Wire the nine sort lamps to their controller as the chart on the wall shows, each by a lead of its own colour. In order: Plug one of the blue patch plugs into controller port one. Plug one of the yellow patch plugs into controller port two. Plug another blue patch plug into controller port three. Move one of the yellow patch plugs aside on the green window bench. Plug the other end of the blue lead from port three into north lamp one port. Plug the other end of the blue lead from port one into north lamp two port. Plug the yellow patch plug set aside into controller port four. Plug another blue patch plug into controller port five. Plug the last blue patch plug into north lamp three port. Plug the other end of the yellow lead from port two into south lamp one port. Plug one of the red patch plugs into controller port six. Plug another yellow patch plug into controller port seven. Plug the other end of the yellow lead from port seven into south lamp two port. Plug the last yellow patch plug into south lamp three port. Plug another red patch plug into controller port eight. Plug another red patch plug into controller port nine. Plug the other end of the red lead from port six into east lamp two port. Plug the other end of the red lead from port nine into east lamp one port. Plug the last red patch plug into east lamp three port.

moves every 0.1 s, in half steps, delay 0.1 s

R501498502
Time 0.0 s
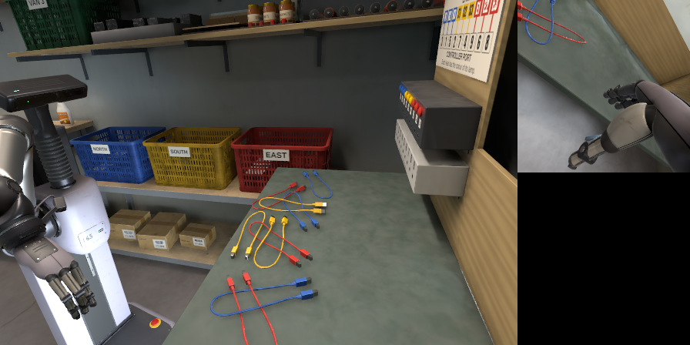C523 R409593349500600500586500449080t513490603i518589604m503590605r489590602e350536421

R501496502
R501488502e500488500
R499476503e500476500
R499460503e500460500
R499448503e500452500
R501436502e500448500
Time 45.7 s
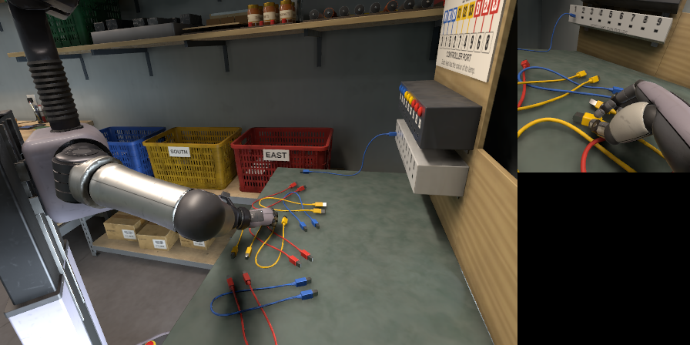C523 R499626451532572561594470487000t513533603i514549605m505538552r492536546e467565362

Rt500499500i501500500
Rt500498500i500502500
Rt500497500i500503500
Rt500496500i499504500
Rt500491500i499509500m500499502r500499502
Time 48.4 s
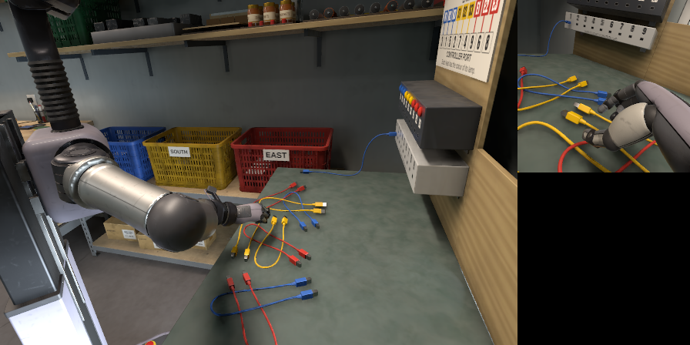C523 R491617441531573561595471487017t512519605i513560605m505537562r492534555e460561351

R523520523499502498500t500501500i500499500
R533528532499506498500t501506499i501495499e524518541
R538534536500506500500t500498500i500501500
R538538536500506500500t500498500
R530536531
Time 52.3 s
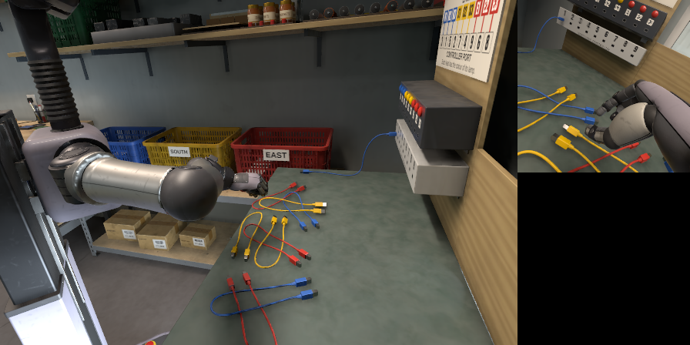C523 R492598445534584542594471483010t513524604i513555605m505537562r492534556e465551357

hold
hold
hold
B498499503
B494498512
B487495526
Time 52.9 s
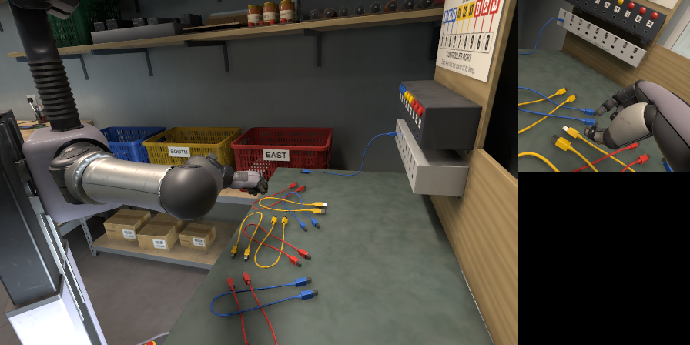C523 R492597445534584542594471484010t513523604i513556605m505537562r492534556e465551357

B479492540
B473489552
R495496499499500498500 B468487561
R498498501 B464485569
B461484575
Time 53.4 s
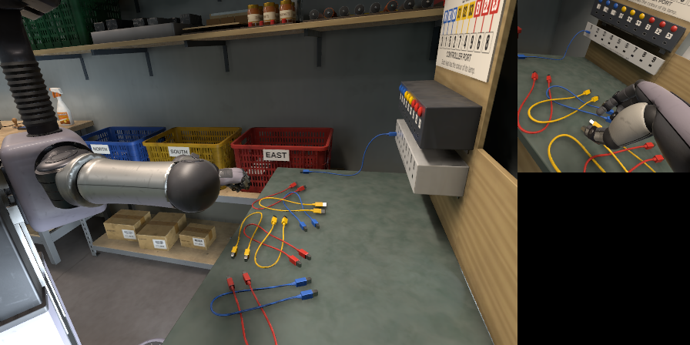C523 R477597455526584547595470500010t513523604i513556605m505537562r492534556e466551363

B460483578
B460483578
B462484575
B465485570
B468487562
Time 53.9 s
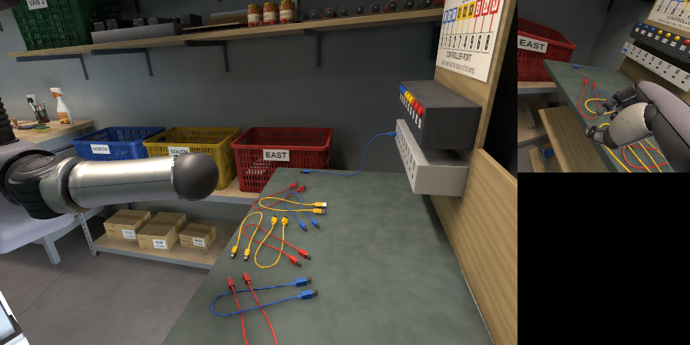C523 R447597465511584553591470528010t513523604i513556605m505537562r492534556e464551376

B473489552
B479492540
B486495527
B494498513
hold
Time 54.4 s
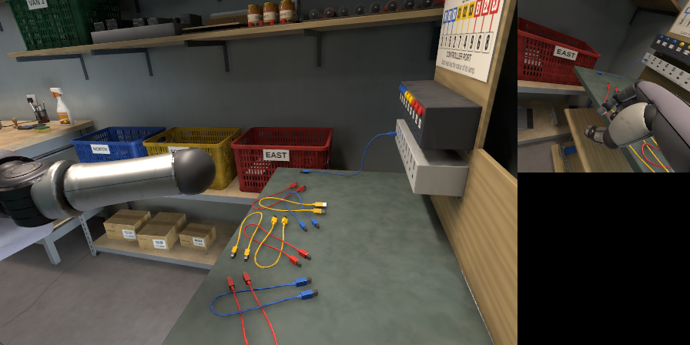C523 R434597467504584554587470540010t513523604i513556605m505537562r492534556e462551380

hold
hold
hold
hold
hold
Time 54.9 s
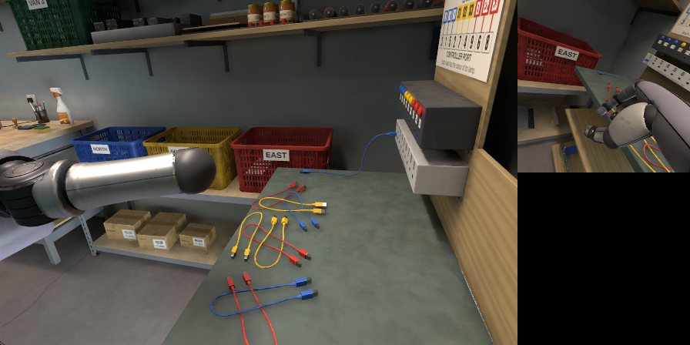C523 R434597467504584554587470540010t513523604i513556605m505537562r492534556e462551380

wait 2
R501502502
R506510503499500503500e499496498
R512520505500502507500e501484497
R522530506497504511500e499480498
R534538506498506515500e497470499
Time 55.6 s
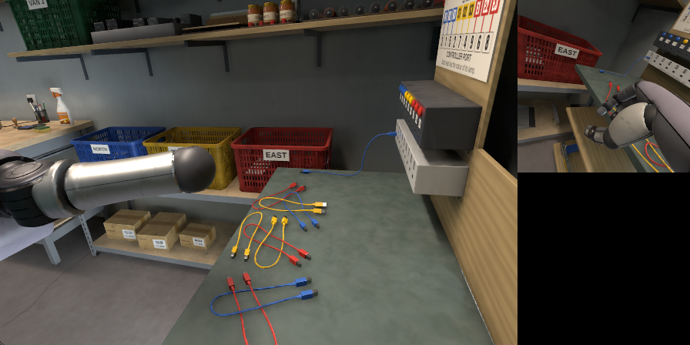C523 R436600468502584554588473539010t513523604i513556605m505537562r492534556e462549380

R548548502497510518500e499468494
R563552497498514520500e498460492
R579554488497518523500e496460489
R594550479498522524500e494456482
R609546468501526525500e495454475
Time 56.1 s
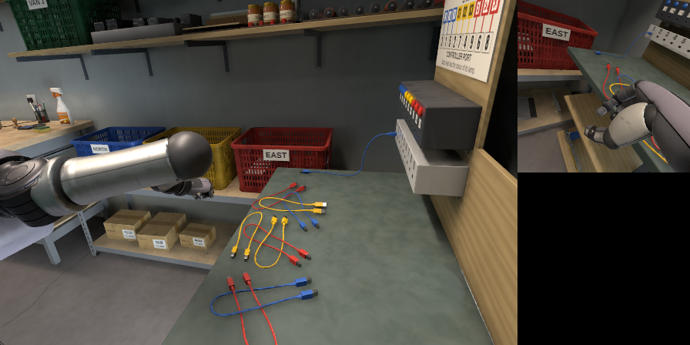C523 R450611467494585552594488531010t513523604i513556605m505537562r492534556e461542379

R621538456504530526500e490450476
R629528447505534525500e489452474
R630518437505538525500e488454472
R629508431507538524500e488456468
R621500426511538522500e487462470
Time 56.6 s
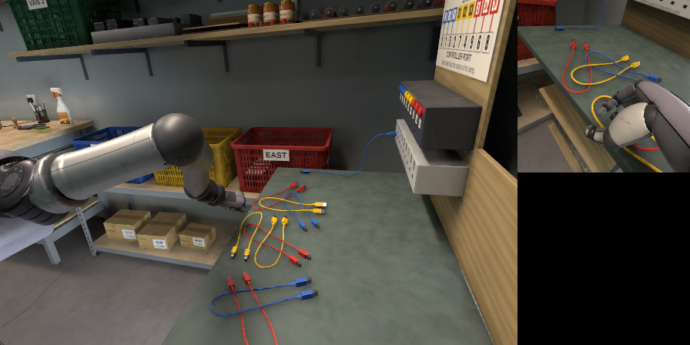C523 R476617456491581557600506507010t513523604i513556605m505537562r492534556e459532373

R609492426510534517500e487466470
R594488431511532514500e489474474
R575488439509526511500e491478477
R556490453507520508500
R535492470503512505500
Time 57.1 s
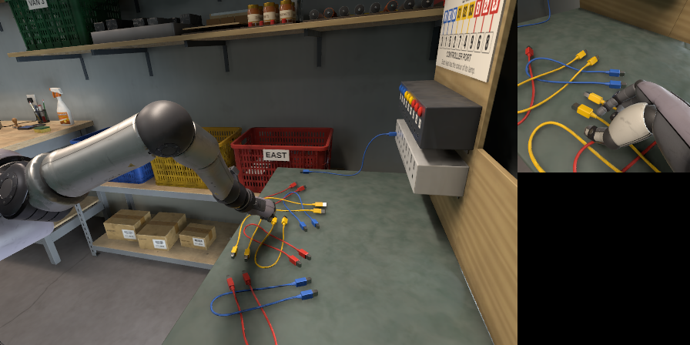C523 R496616442496576565598517486010t513523604i513556605m505537562r492534556e457527367

R517494485502506503500
hold
hold
hold
R499504505t500497500i500502500
R500512512
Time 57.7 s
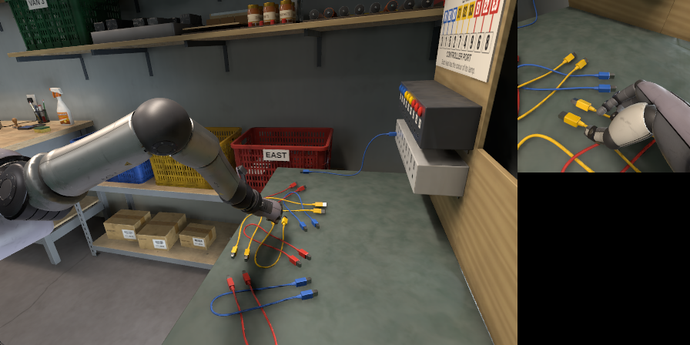C523 R499615441496575566597519484011t513523604i513556605m505537562r492534556e456526366

R504524523t500498500i500502500
R508536533
R511542538
R509544539
R506540534
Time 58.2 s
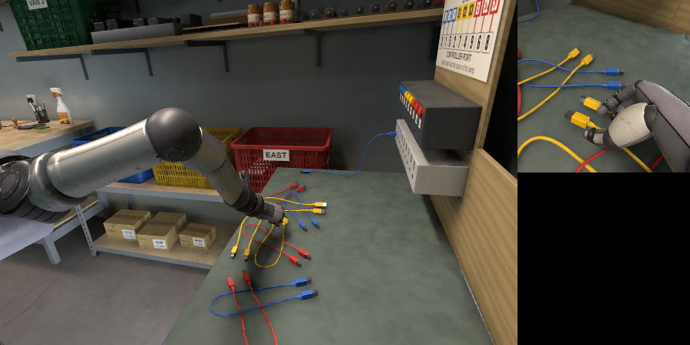C523 R501622447496575566597519484014t513521604i513558605m505537562r492534556e459533373

R501532525501500497500
R500522516
R498514508
hold
R497504502
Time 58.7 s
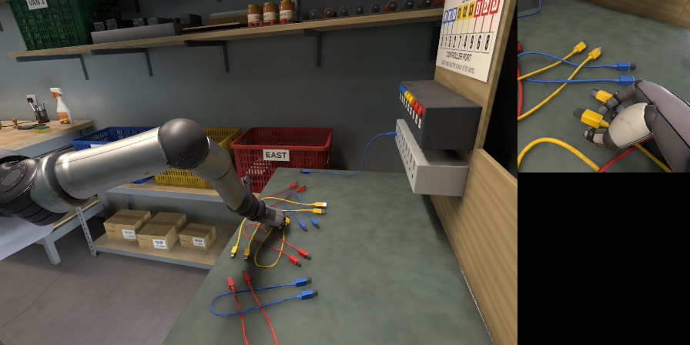C523 R501627451497575566597517484013t513521604i513557605m505537562r492534556e460537377

Ri499502501
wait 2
R498506501t500505500i500496500
Ri500495500
R498508501
R498506501t500504500i500496500
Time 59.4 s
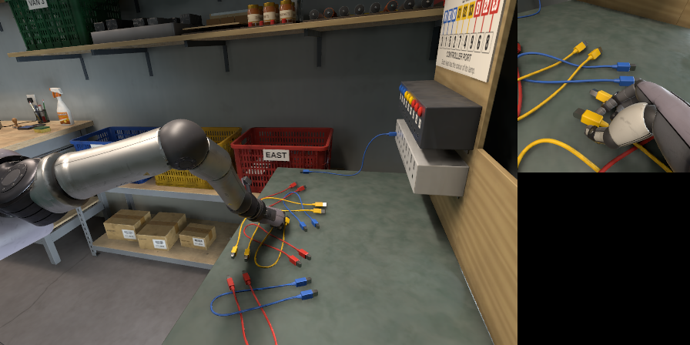C523 R501627451498575566597517484007t513525604i513552605m505537562r492534556e460537378

R497502499t500504500i500497500
R497496499t501509497i501492497m500500499r500500499
R496476500t502519493i503483493m500500497r500500497
R498452501t503526488i505475487
R498438501t502518493i503483492m500500497
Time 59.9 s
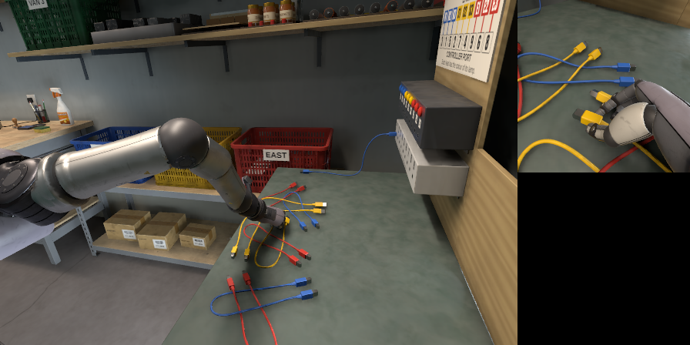C523 R501625451497575566597518484003t512528604i515550605m505537560r492534553e460535377

R497442499t501509497i500490496m500500497r500500498
R497462499t502509497r500500498
Rt504509497m500500497r500500498
R500492500t505510497r500500498
hold
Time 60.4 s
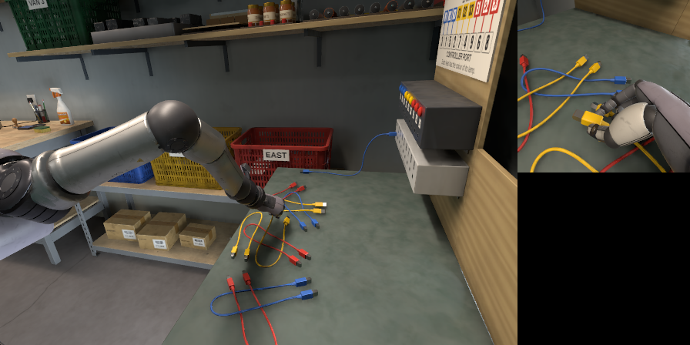C523 R501617451497575566597518484004t513527604i513549604m505537556r492534551e458529377

Ri501491497m500500498r500500498
hold
hold
Rt501511497m500501498r500501498
hold
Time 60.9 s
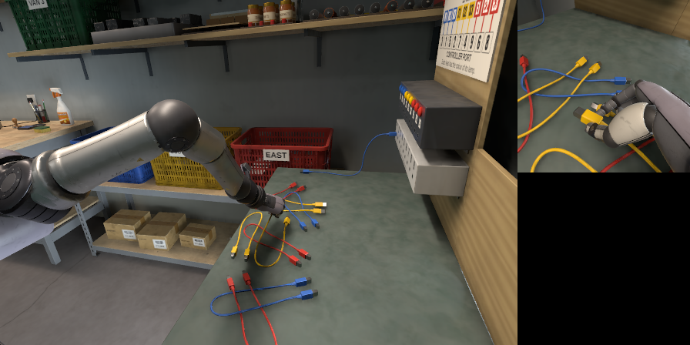C523 R501617451497575566597518484004t514527604i513550605m505537554r492534549e458528377

R499494498
R505484492
R513468483t500511497r500501499
R524446470
R533424457498502501500
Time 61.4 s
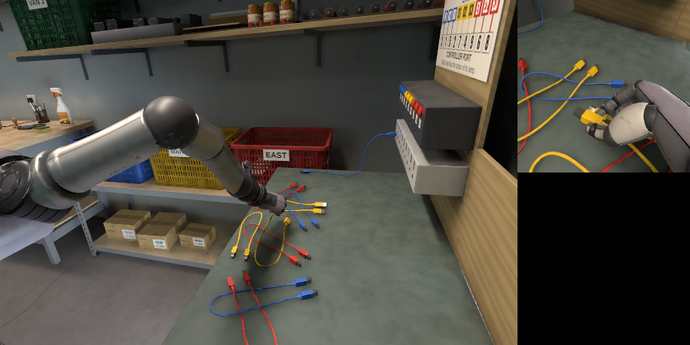C523 R504613448497575566597518484004t513527604i513550605m505538553r492536547e456525375

R543404447
R549394441498506501500
R550390440496510500500
R550390440492518502500t501512496i502489496
R551390442488526503500t501515495i502486495
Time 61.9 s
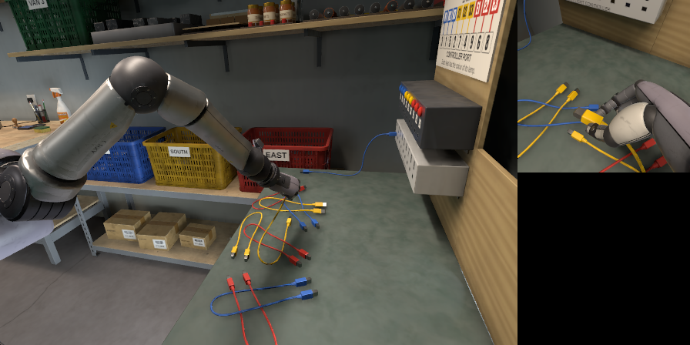C523 R514592436499577564596519479004t513527604i513550605m505538553r492536546e444507380

R548388444485532502500t502517493i503484493
R547384446483536503500t502520492i503481492
R540380446482538501500t503522490i504479490
R529378443480538502500t503524489i503476488
R515378442479540501500t505523490
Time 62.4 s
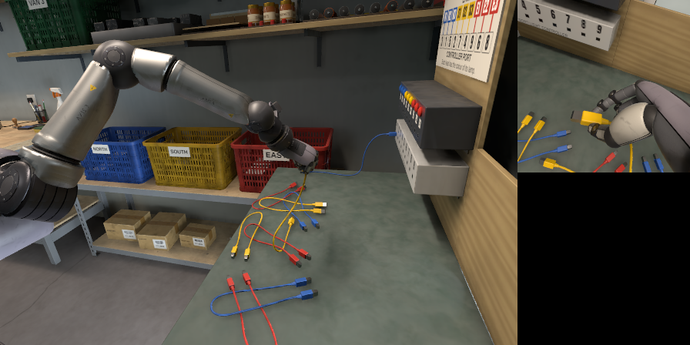C523 R524568423513583554587517453002t510529603i516549605m505538553r492536546e427504409

R498376441478540499500t507523490
R481374441479540496500t508523490
R470374441481540495500
R463374441481540495500
R460374440483540494500
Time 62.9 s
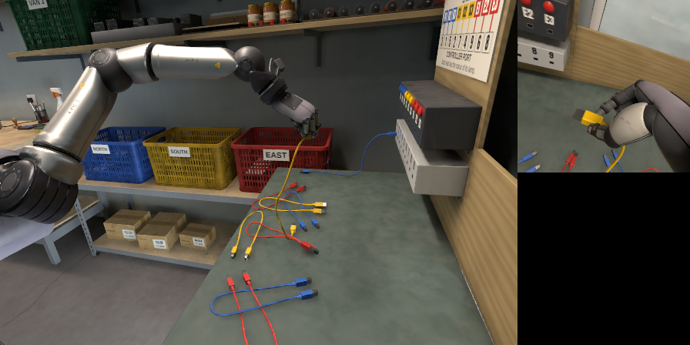C523 R522542411527589535570507429003t512528604i514549604m505538553r492536546e417506418

R461380442483540494500e481508516
R464392447484536493500
R470410457487530494500
R479434468491522496500
R485456479494514497500t504519493i503484493
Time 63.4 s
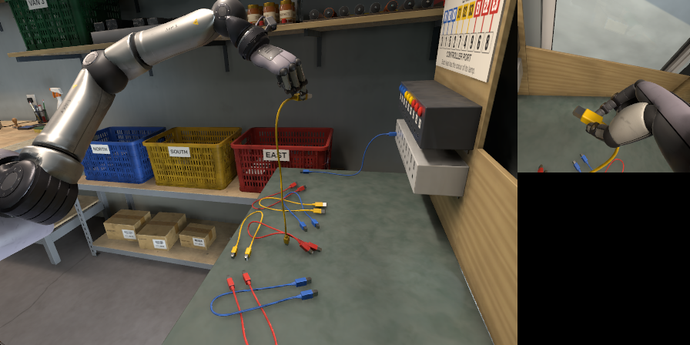C523 R515521400538591518550496414003t513527604i514549604m505538552r492536546e414506420

Rt503510497i501491497
hold
Ri497490496
Ri499491496
hold
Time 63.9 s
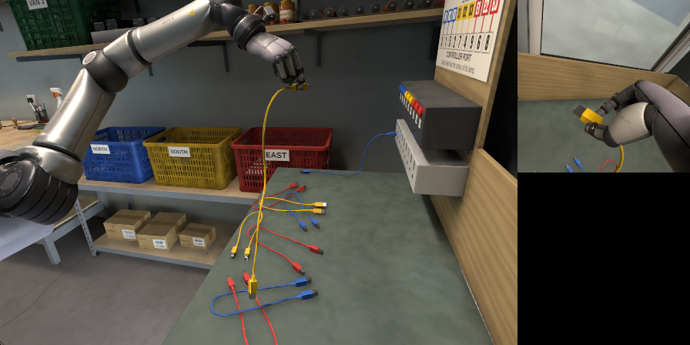C523 R515518399539591516548494412004t515527604i513549605m505538552r492536546e414506420

hold
hold
hold
Rt500511497
hold
